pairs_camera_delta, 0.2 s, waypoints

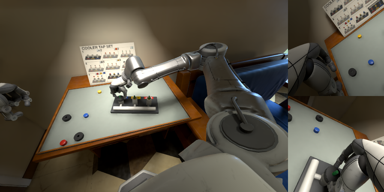R -149 6 593, 1 72 70, -98 -15 16, 21, tips 14 24 134, 17 75 135, 7 47 72, -11 44 64. L -438 52 353, 0 71 70, 24 68 -69, 15, tips 16 -28 122, 18 -73 123, 7 -47 80, -11 -44 71. Base. Camera 510, 0 -71 -70

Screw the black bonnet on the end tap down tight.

R: position x=+0 y=+0 z=+1 rotation rx=+0.4 ry=+17.7 rz=+18.1 grip=-15 thumb thumb_x=+1 thumb_y=+17 thumb_z=-4 index index_x=+1 index_y=-16 index_z=-4 middle middle_x=+0 middle_y=+0 middle_z=-3 ring ring_x=+0 ring_y=+1 ring_z=-2 | L: position x=+0 y=+0 z=+0 grip=+1 thumb thumb_x=+0 thumb_y=+0 thumb_z=+0 index index_x=+0 index_y=+0 index_z=+0 middle middle_x=+0 middle_y=+0 middle_z=+0 ring ring_x=+0 ring_y=+0 ring_z=+0 | base forward=+0 left=+0 turn_left=+0.0
